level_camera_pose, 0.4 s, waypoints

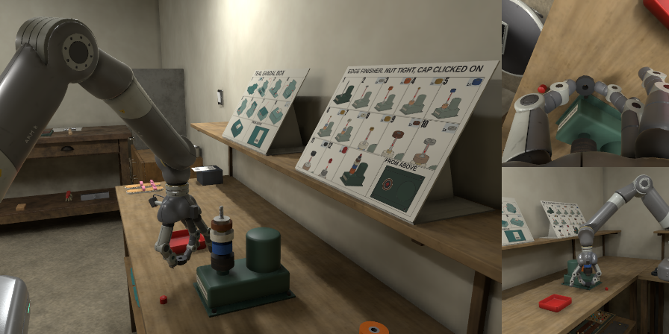R -193 473 969, 0 100 -1, 58 1 81, 30, tips 0 -28 175, 30 94 176, 0 25 177, -30 95 177. Camera 543, 0 23 97, 100 0 0
R452618492500600499558501581030t500500500i500500500m500500500r500500500

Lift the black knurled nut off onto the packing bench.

R451628493500600500581500559015t500510497m500484495
